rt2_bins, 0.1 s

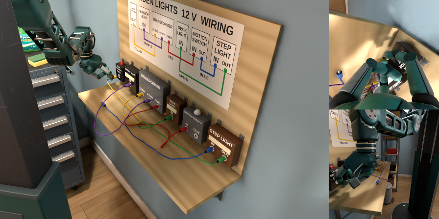R 603 -17 64, 36 -52 -77, 43 -64 64, 20, tips 0 28 103, 9 5 147, -14 8 150. Base. Camera -538 -442 690, 82 11 -56, 15 -99 3

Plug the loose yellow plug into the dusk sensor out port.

0 130 128 128 126 129 123 246 128 128 128 128 128 128 128 128 128 128 128 128
